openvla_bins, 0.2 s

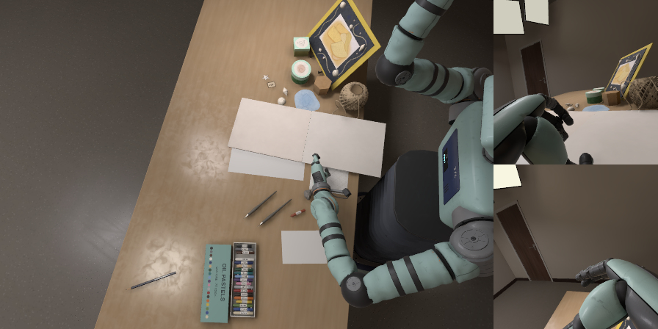R 307 -517 775, -87 7 49, 15 -91 39, 81, tips 13 -10 103, 18 89 104, 3 90 105. L 282 -5 1255, 39 -37 85, 55 83 11, 27, tips 13 -12 91, 13 -67 91, 5 -37 62. Camera 1971, -3 -39 -92

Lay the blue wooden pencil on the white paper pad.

128 128 128 128 128 128 255 128 128 128 128 128 128 128 128 128 125 124 95 128 128 128 69 128 127 127 128 129 127 128 128 128
